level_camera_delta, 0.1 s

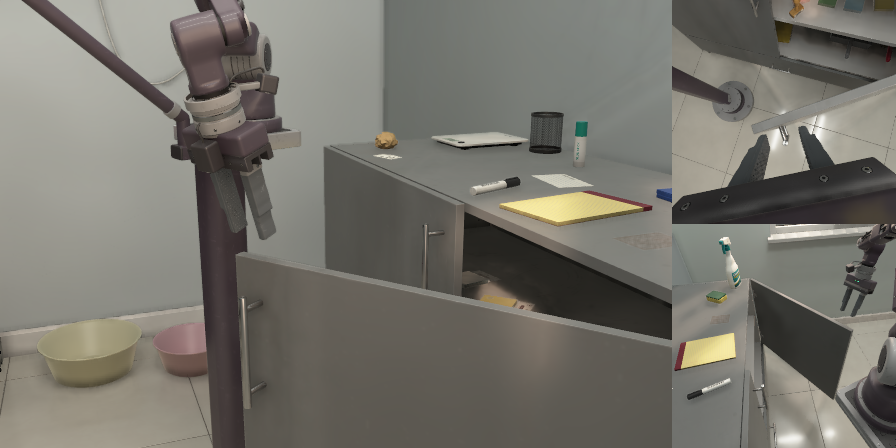R -117 252 937, 19 95 23, 76 0 -65, 45. Camera 1168, 0 26 97, 100 1 0

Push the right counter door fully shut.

R478545484497498503500
